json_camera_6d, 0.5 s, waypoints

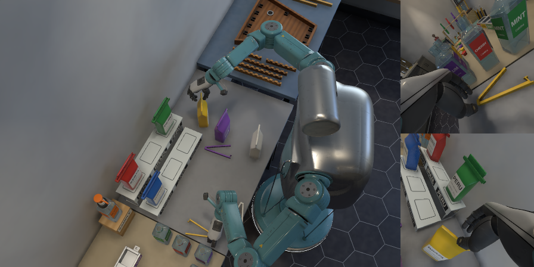R -2 -158 1692, 6 45 89, -100 3 5, 22, tips 15 28 124, 21 65 125, 4 65 125. L 58 420 1579, 3 45 89, 32 -85 41, 24, tips 15 -27 125, 21 -66 126, 4 -66 125. Base. Camera 1641, -6 -45 -89
{"right": {"position": [-0.002, -0.158, 1.692], "rotation": [0.004, 0.894, -0.447, -0.998, 0.030, 0.052], "gripper": 0.022, "thumb": [0.015, 0.028, 0.124], "index": [0.021, 0.065, 0.125], "middle": [0.004, 0.065, 0.125]}, "left": {"position": [0.058, 0.420, 1.579], "rotation": [-0.948, -0.270, 0.166, 0.315, -0.854, 0.414], "gripper": 0.024, "thumb": [0.015, -0.027, 0.125], "index": [0.021, -0.066, 0.126], "middle": [0.004, -0.066, 0.125]}, "base": [0.000, 0.000, 0.000]}

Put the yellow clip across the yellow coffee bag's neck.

{"right": {"position": [-0.002, -0.158, 1.692], "rotation": [0.004, 0.894, -0.447, -0.998, 0.030, 0.052], "gripper": 0.022, "thumb": [0.015, 0.029, 0.124], "index": [0.021, 0.066, 0.125], "middle": [0.004, 0.065, 0.125]}, "left": {"position": [0.060, 0.432, 1.603], "rotation": [-0.949, -0.270, 0.164, 0.315, -0.857, 0.407], "gripper": 0.024, "thumb": [0.015, -0.028, 0.125], "index": [0.021, -0.066, 0.126], "middle": [0.004, -0.066, 0.125]}, "base": [0.000, 0.000, 0.000]}
